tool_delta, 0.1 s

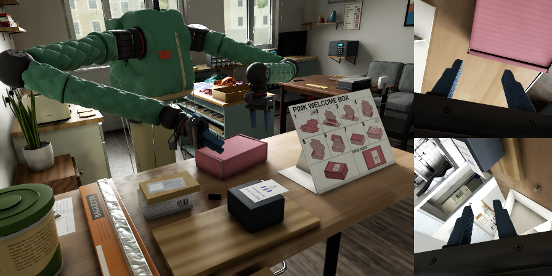R 22 359 861, 77 36 -52, -2 84 54, 31. L 197 388 1123, 6 100 -7, -63 9 77, 60. Base. Camera 526, -2 36 93, 100 5 0

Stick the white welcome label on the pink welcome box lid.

R475502536520521490500 L499499501 B500500500
